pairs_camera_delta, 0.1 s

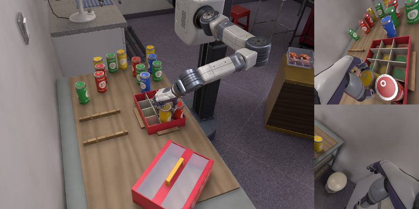R -286 -624 1496, 0 75 66, -94 23 -26, 96, tips 15 -12 123, 21 106 124, 4 106 125, -13 107 122, -28 104 102. L 36 18 1057, 0 74 67, 90 28 -32, 50, tips 15 -13 124, 24 -78 126, 7 -78 126, -10 -43 56, -22 -42 51. Camera 1649, 0 -75 -66

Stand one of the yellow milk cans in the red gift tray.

R: position x=+0 y=+0 z=+0 | L: position x=+0 y=+0 z=+0 grip=+16 thumb thumb_x=+0 thumb_y=+7 thumb_z=+0 index index_x=+0 index_y=-9 index_z=+0 middle middle_x=+0 middle_y=-9 middle_z=+0 ring ring_x=+0 ring_y=+4 ring_z=+4 little little_x=+1 little_y=+2 little_z=+5
